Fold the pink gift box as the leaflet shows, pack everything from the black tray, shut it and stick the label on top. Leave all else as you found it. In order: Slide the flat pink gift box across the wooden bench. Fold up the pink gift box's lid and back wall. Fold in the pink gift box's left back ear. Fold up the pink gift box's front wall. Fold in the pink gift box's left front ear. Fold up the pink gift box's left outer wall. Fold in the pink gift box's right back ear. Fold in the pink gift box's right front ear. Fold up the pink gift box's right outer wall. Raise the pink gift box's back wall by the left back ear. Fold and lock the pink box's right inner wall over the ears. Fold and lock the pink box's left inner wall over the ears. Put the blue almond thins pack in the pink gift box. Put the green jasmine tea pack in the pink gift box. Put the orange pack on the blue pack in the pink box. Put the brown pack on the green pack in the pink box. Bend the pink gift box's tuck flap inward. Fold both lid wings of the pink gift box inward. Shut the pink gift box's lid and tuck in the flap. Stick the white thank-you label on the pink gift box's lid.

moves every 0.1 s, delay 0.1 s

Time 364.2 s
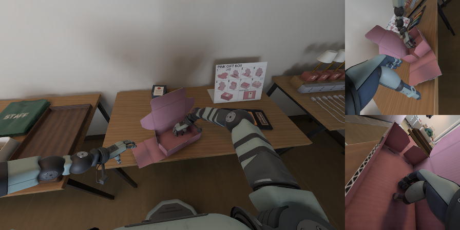C549 R512678358500600493401499487023t513522605i518558605m503557605r489558602e557587315 L444644309514598516438521425081t513511603i518411604m503411605r490410602e376560249

Lt529478501i501490495m500492498r499497499
Lt548453490i503476485m500481495r498488496
Rt500496501 Lt542432473i504472480m500470487r497480490
Rt500497501m500507502 Lt510427461m500475487r497480488
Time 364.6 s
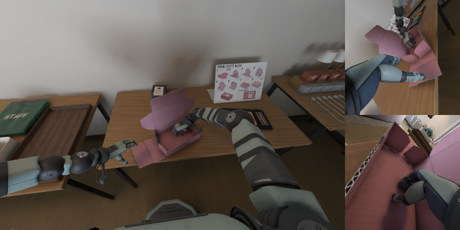C549 R512678358500600493401499487025t514520604i518558605m503557605r489558602e557587315 L444644309514598516438521425071t554480600i519397597m503396602r488402599e376560249

Lt487447469i502490491m500484489r497481485
Lt482472483i501495495m500491491
Lt490490494i501498497
Rt499497501 Lt494496498
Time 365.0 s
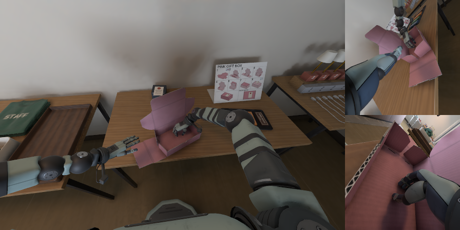C549 R512678358500600493401499487025t514521604i518558605m503558605r489558602e557587315 L444644309514598516438521425026t552416564i522382585m503373588r485380583e376560249

L496505496500501500500t496498499i501498497r500499499
L490513492499502501500i500497497
L481523486499504501500t499499500e493518483
Rm500505502 L473532481499506501500i500499499e492523477
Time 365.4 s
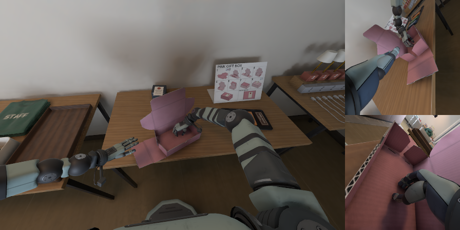C549 R512678358500600493401500487025t514521605i518558605m503559605r489558602e557587315 L441648307513598515436520426025t547413563i522380582m503372585r485378582e375562247

L469538478499507501500e493522478
Rt498496500m500504502 L468539477499507502500e496518484
L470541480499507502500e498515496
L474545485499508501500
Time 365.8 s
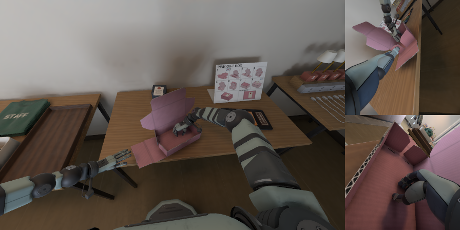C549 R512678358501600493401500487025t513520605i518558605m503558605r489558602e557587315 L428663298514598513429519432025t547413563i522379581m503372585r485378582e372571238

L483547494499508500500e507513541
Rt498498501e499505499 L496545505500507499500e514520553
L511536514501506499500
L524521518502504498500
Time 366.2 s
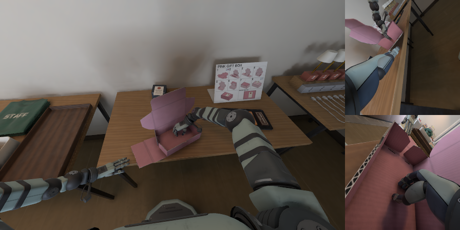C549 R512678358500600493401499487025t513520605i518558605m503558605r489558602e558587315 L422683298515598511422519440025t547413563i522379581m503372585r485378582e375578251

Rt497498500 L530508521502502498500
Rm500504502 L530500522502502498500
Rt497498500 L524491520503503497500
L515481515503503495500
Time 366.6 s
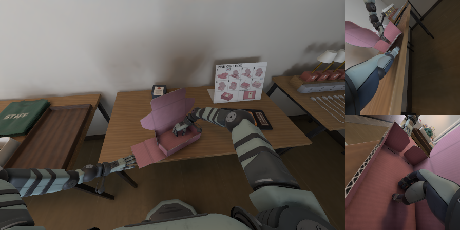C549 R512678358500600493401499487025t513520605i518558605m503558605r489558602e557587315 L434686307519597513420523445025t547413563i522379581m503372585r485378582e381584264

Rt497499500 L511474512504503494500
L512474510505502493500m501499500
L516475510505500492500
Rt496499500m501504502 L520477511505500492500
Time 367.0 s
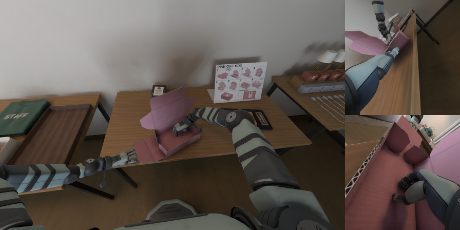C549 R512678358500600493401499487025t513520605i518558605m503558605r489558602e557587315 L439676312528594518421534449024t547413563i522379581m503372587r485378582e381582265

L523478513506500492500
Rt496500500 L526480515506501491500m500497497
L527485516505501492500m500498498
Rm500503502 L527488518505501492500m500498497
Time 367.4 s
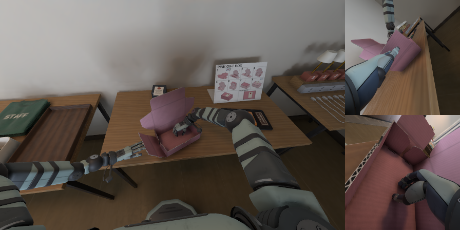C549 R512678358500600493401499487025t513520605i518558605m504558605r489558602e557587315 L449667318539589525425547453024t547413563i522379581m504372587r485378582e382582266

L526491517504502493500
Rt497500500 L524493516504502493500m499499498
L518495512503501495500e508513508
L509498505m499497496
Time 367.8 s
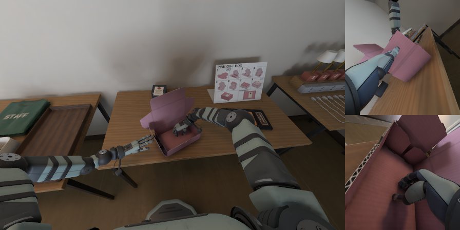C549 R512678358500600493401499487025t512520605i518558605m504558605r489558602e557587315 L459664325549582529429557457024t547413563i522379581m504373588r485378582e386586272

hold
Rt497501500m500503502 Lm500497495
L501500500m500496495
Lt503501501i500501502m500499499
Rt497501499 Lt516516509i498508508m500503503r500502502
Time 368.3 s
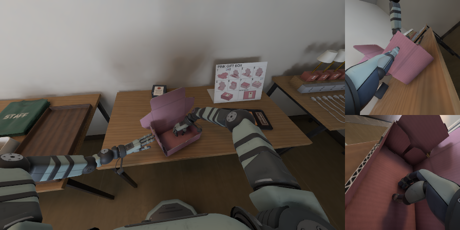C549 R512678358500600493401499487025t512520605i518558605m503558606r489558602e557587315 L460663326549582529430557458025t547413563i522379581m503372587r485378582e387587272

Lt517540525i497518516m500515512r502509509
Rt498501499 Lt499563536i496524518m500526516r503519515
Lt463575533i497523514m500529512r503522515
Rt500501500 Lt454560518m500523507r502516509
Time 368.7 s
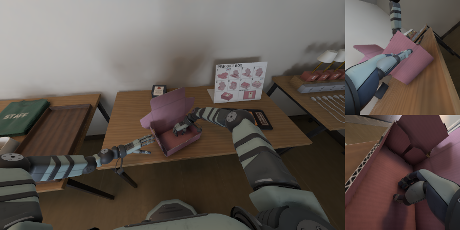C549 R512678358500600493401499487024t510521604i518558605m504557605r489558602e557587315 L460663326549582530430558458045t563449587i520396597m503387599r487388591e387587272

Rt501500500 Lt465536503m500514502r502513506
Rm499504501 Lt485517497m500506501r501509503
Rt502500500 Lt491507498r501508502
Lr500504501
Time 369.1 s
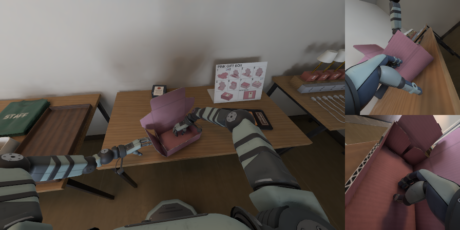C549 R512678357500600493401499486024t510521604i518558605m503557605r489558602e557587314 L460663326549582529430557458081t519508604i518410604m503411605r489408602e387587272

Rt503500501 Lr500501500
L500499499501501499500m500499500r500498500
Rt504499501m500503502 L500499498t499499500i500503501m500501500r500500499
L504496500502501497500t500497501i500504501
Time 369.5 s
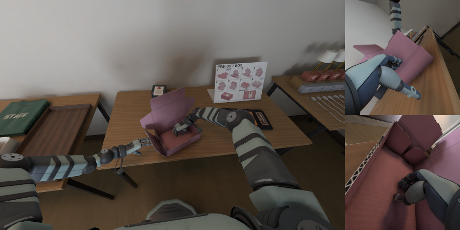C549 R512678357500600493401499486023t510522604i518558605m503558605r489558602e557587315 L460663325550581530430558458081t513511603i518411604m503411605r490411603e387587272

Rt504498501 L508493503504500494500t500489503i500509502m500505500r500504500
Rt504498501 L511492506504500493500t500482503i500511502m500507500
Rt504498501 L512491506504500493500t500478503i500514501m500507500r500505500
Rt505498501 L514491506504500493500t501474500i499516500m500508500
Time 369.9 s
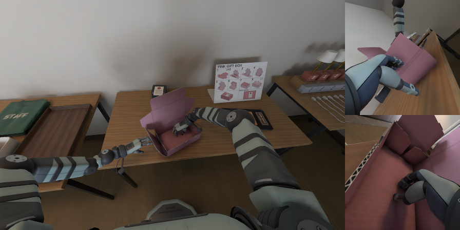C549 R512678358500600493401499486023t511522604i518558605m503558605r489558602e557587315 L463661327556576533434564461070t513501606i518420606m503417605r490414602e388590273

L514493507504500493500t501483499i500511500r500505500
L514494507504500493500t501488497i500507499m500505500
L515494508504500494500t499506498i500504499m500510500r500517500
L516495508t499509499i500500499m500511500
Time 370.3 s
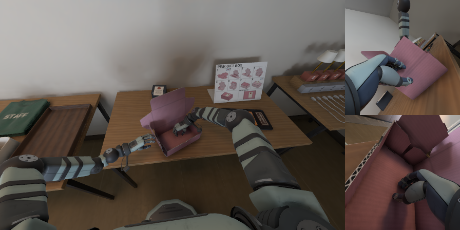C549 R512678358500600493401499486023t513522605i518558605m504558605r489558602e557587314 L468657330563568537441573465034t514476606i517435606m503425605r490421602e391595274

Rt504497500 L517496509i500499500m500509500r500515499
Rt503497500 L518498509499500501500t500507500i500496500m500502500r500501500
Rm499502501 L518500510498500503500t500503500i500498500m500501500r500498500
L519502510496500507500t500505500i500494500m500496500r500494500
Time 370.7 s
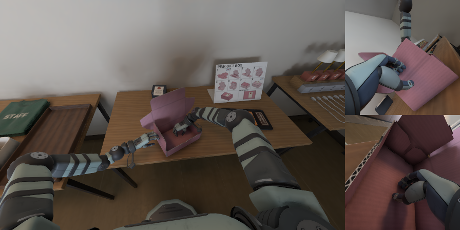C549 R512678358500600493401499486024t514521605i518558605m503558605r489558602e557587314 L475656334565566538443575466037t513486605i517436606m503436605r490437602e394596278

L519505510494499511500t500500499i500496500m500499500r500499500
L516507508493500512500t500503500i500491500m500494500r500496500
Rt502499500 L511508505493500512500t499500500i501495500m500496500r500499500
Rm500503501 L507508503493500512500t500504500i500496500m500491501r500496500
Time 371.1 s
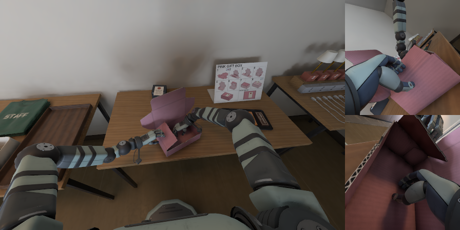C549 R512678358500600493401499486025t514520604i518558605m503557605r489558602e557587315 L481658338556576533435565461042t513488604i517432605m504435604r490433602e399592284

L506508502493500512500t500501500i500501500m500494501r500499500
Rt501499500 L505507502493500512500t500504500i500498500m500492501r500496500
L504508501494500511500t500502500i500499500m500496500r500499500
Rm501502502 L503509501494500510500t500502500i500498500r500498500
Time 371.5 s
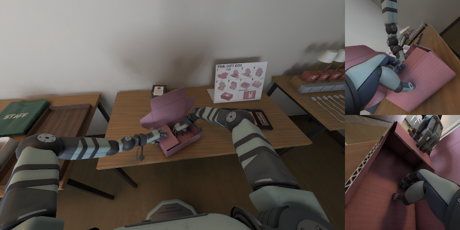C549 R512678357500600493401499486024t514521604i518558605m503558605r489558602e557587314 L483661338542587525425549456051t512491604i518429605m503426605r490429602e402585288

Rt501499501 L503510501494500509500t500499500i500501500m500501500r500501500e510495507
Rt500499501 L503509501495500509500i500501500m500505500
L501509500496500508500t500498500i500501500r500503500
L501510500496500508500t500497500m500505500
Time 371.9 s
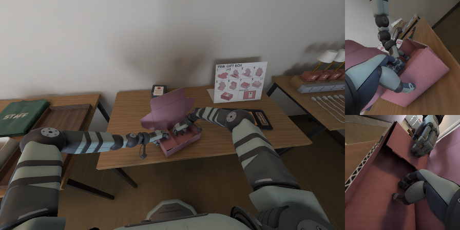C549 R512678358500600494401499486024t514521604i518558605m504558605r489558602e557587314 L483665339531594518420535452052t512492604i518428605m503426605r490429602e406582291

L500511499495500508500t500496500i500503500m500501500r500504500
Rt499498500 L500509499496500507500t500493500i500505500
Rt498498500 L499507499497500505500t500493499i500506500m500501500r500501500
Rm500502501 L498507498498500504500t500494499i500506500m500503500r500501500
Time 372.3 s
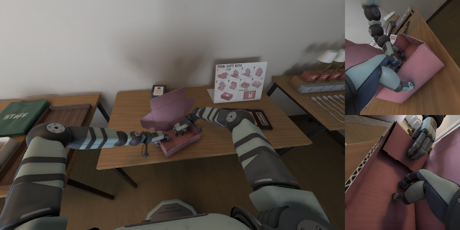C549 R511678358500600494401499487024t514521605i518558605m504558605r489558602e557587314 L483668338521597512416524451046t512488605i518430605m503429605r490432602e410579293

L498507498498500504500t500495499i500505500m500504500r500501500
L499508498498500503500i500505500
Rt498499500 L499507498497500503500t500496500i500505500m500503500r500501500
L498505498498500503500t501495500i500506500m500503500r500501500
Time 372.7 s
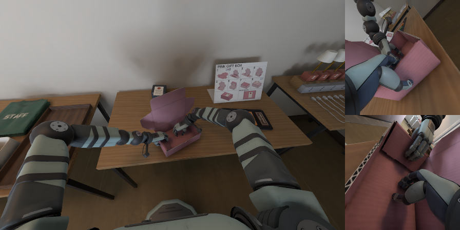C549 R511678358500600493401499487024t514521604i518558605m503558605r489558602e557587314 L482671338516598510415519450036t513482604i518434605m503432605r490433602e412579295

Rt497498500 L498501498499500503500t501494500i500506500m500503500
Rt497498501 L498500498499500502500t501493499i500507499m500504499r500501500
Rm500501502 L499499498499500502500t500493499i500508499m500504500r500502500
L499499499t500492498i500509498m500504499
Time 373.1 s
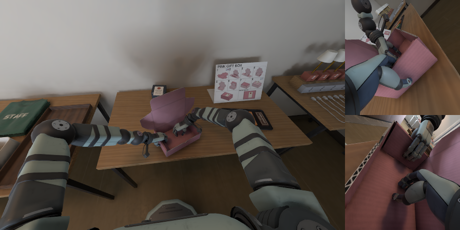C549 R511678357500600493401499487024t514521604i518558605m503558605r489558602e557587314 L481672337512599507415514449027t513477604i518438605m504436605r490434602e413578295

Rt496498500 L499498499499500501500t500492498i500509499m500504500r500502500
L498498498499500502500t501491497i500510498m500504499r500502500
Rm500502501 L498498498499501502500t501490497i499511498m500504499r500502500
L498498498499501502500t501489497i499512497m500505499r500503500
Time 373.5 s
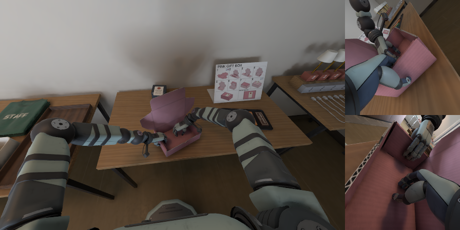C549 R511678357500600493401499487024t513521605i518558605m503558606r489558602e557587314 L481672337510599506415511449021t513473603i518440605m504439605r490436602e414577295

L498498498499500501500t501489497i499513497m500505499
L498498498499500501500t501488496i500514496m500506498r500503499
Rm500501501 Lt501487495i500515496m500507498r500503499
Lt501486495i500517496m500508498
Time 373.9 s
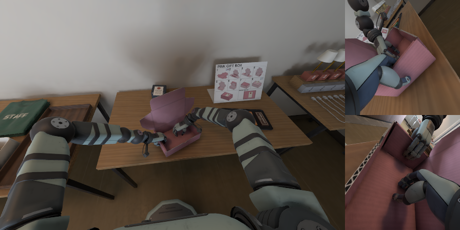C549 R511678357500600493401499486024t512521604i518558605m503558605r489558602e557587314 L480671336508600505414509449020t513472603i517440605m503440605r490439602e414576295

Lt501485494i500517495r500502500
Rt498498500 Lt502483494
Lt502482493i499517495r500502500
Rm500500501 Lt502481492i499518494m500508497r500503500
